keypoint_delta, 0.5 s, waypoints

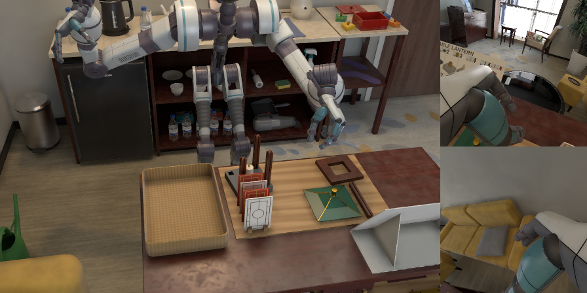R -557 758 1610, 45 58 -68, -89 29 -34, 119, tips 21 -14 152, 30 130 154, 6 130 155. L 352 917 1236, -48 76 -45, -68 0 73, 15, tips 22 -33 153, 23 -84 155, 9 -54 92. Base. Camera 2015, 1 61 79, 100 -1 0

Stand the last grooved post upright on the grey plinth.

R500500500t500500500 L645517487546500448572500471t500500500i500501500m500500500 B500500500
